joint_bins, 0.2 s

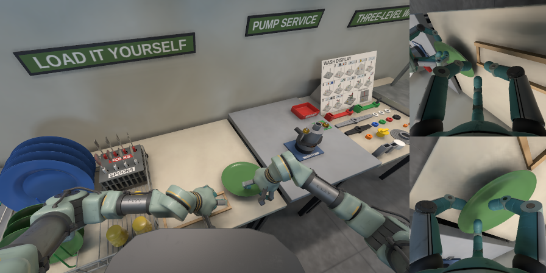R joints 30 41 -49 108 -164 98 163, 459 -212 802, 22 15 -96, 79 56 26, 43, tips 0 -30 133, 25 15 132, -25 15 133. L joints 43 26 -85 122 44 -78 76, 383 -45 840, 36 -50 -78, -63 49 -61, 28, tips 0 22 147, 19 -11 146, -19 -11 146. Torso joints 437. Base. Head 0 46. Camera 106 -1 1473, 70 0 -72, 0 -100 0

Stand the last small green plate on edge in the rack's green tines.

128 128 128 128 128 128 128 76 128 128 128 128 128 128 128 128 128 120 114 133 96 104 157 130 50 128 128 128 128 128 128 128 128 128 128 128 128 128 128 128
